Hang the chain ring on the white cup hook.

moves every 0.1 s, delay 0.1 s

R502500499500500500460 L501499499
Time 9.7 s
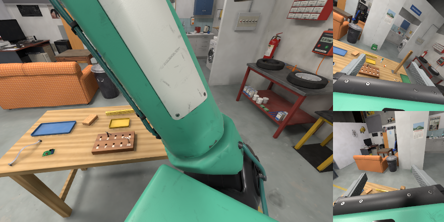C537 R533489378446508584584497554110e478478295 L402543272507506600595468495110e383614165

R502508502499501500460
R503520508497503500460
R505533514494506501480
R507544518493508501500
R507550520492509500500
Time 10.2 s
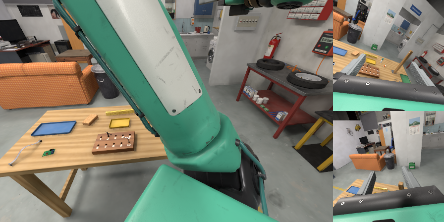C537 R534500382452512587587501549064e476480300 L402543272507506600595468495110e383614165

R507552520492509500500e489515527
R507551519492509500500e490516527
R507551518491509501500e490518528
R507550518491509501500e490520529
R507550518492508500500e490522529
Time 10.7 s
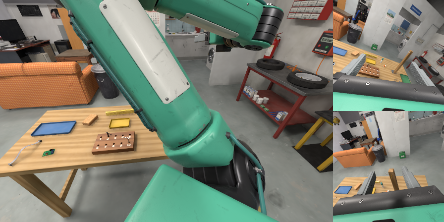C537 R537531394468527591595508531064e470490318 L402543272507506600595468495110e383614165

R507551518492508500500e490523529
R507551518492509500500e490525527
R506551517492509500500e489526525
R505551516491509501500e489528524
R503551515491509501500e488530521
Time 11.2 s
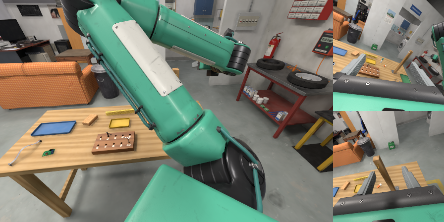C537 R540559403482541589598512514064e466503333 L402543272507506600595468495110e383614165

R501551514492509500500e486531517
R498552512491509500500e483531512
R495552509491509501500e482530508
R492552506492509501500e481531504
R490551504492509500500e480531500
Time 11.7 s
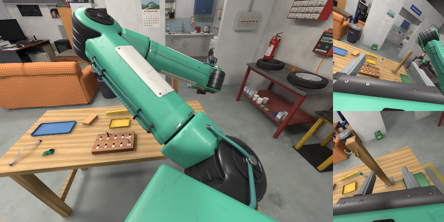C537 R538587410496555584599514495064e459519340 L403543272507506600595468495110e383614165

R487551503491509500500e479529496
R484550501491509500500e480527492
R482550499491509501500e481525490
R481549497491509501500e483522489
R481549497491509500500e485519490
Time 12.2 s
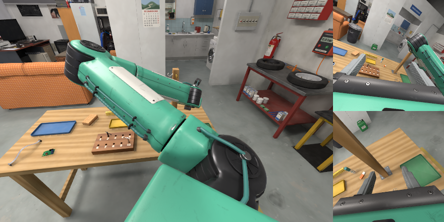C537 R529615410510568573596512477064e450533337 L403542272507506600595468495110e383614165

R482550497491510500500e490516494
R484550497491510501500e493517498
R486551498491509501500e492529499
R489552500491508500500e489539498
R493552501492508500500e494543502
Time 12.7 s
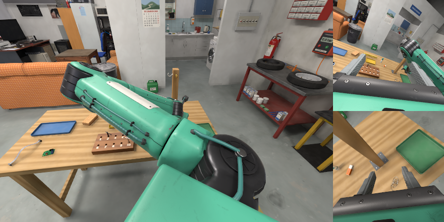C537 R521643410521578558591506459064e445548336 L403543272507506600595468495110e383614165

R498552502492508501500e503536511
R503552503492508501500e510530518
R505545503493507501500e512523519
R505534502495506500500e513514518
R503519501497503500500
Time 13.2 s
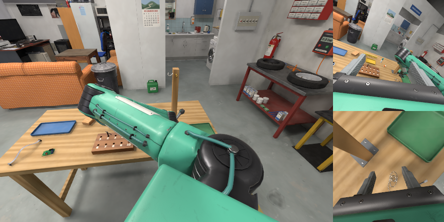C537 R522668412528585544584501446064e448563343 L403542272508506600595468495110e383614164

R501508499
hold
hold
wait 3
R502498499
hold
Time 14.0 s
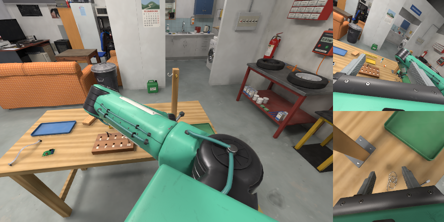C537 R522671412528586543584500445064e449564345 L403543272508506600595468495110e383614165

hold
R501500498500500500474
R500506496500494500500
R498513494500487500500
R498515493500485500500e492538484
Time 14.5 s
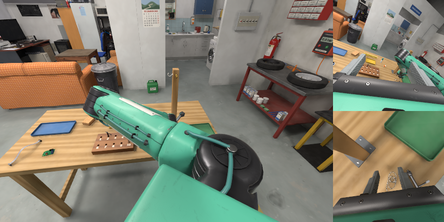C537 R522672411525586545587500451038e447572341 L403542272508506600595468495110e383614165

R498515493500485500500
R498514495500487500500
R499512496500491500500
R500510498
R500508499
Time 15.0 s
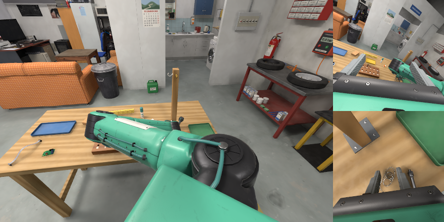C537 R521680409515586549596499471038e446587336 L403542272508506600595468495110e383614165

R500507499
R501507499e501511496
R501504499e500508496
R501504499e501506498
hold
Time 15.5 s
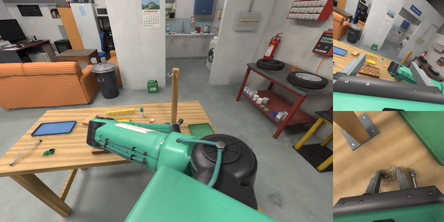C537 R521682409516585550596499471038e446590335 L403543272508506600595468495110e383614165

hold
R501501500499500501497
R501500501
hold
R501501501500500501497
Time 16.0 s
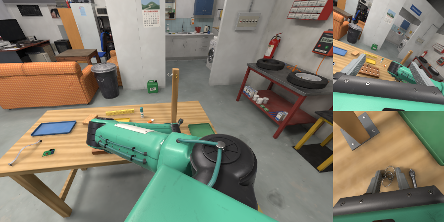C537 R521682409515586549596499471035e446590335 L403543272508506600595468495110e383614165

R501502501
R501502501500500501497
hold
R500502501500500500497
hold
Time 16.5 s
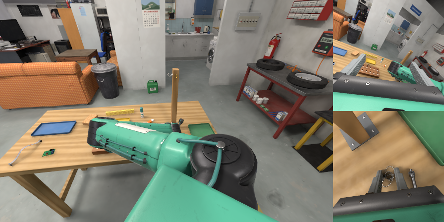C537 R521682409515586549596500471026e446590335 L403543272508506600595468495110e383614165

R500502501501499501497
hold
R499502501500500501497
hold
R499502501500500501497
